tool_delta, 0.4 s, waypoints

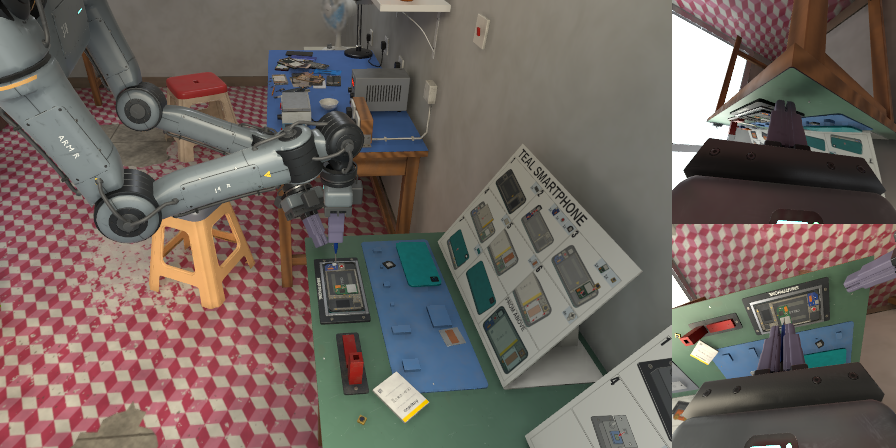R 15 568 766, 0 100 0, -5 0 100, 7. L -17 696 910, 41 71 -57, 81 0 59, 2. Base. Camera 721, 2 58 82, 100 -3 0

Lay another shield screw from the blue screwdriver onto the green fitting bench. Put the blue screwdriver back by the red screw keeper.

R485409500500500559499 L501500501500536500503 B500500500
